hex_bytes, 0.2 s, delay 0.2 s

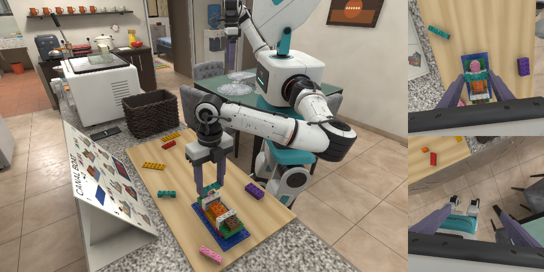R 121 268 1115, 0 100 0, -2 0 100, 128. L 5 485 495, 0 100 0, 86 0 52, 62. Base. Camera 601, -2 52 85, 100 3 0

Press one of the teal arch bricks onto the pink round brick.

8008008008008008000007D07FA85C800800800968800800800
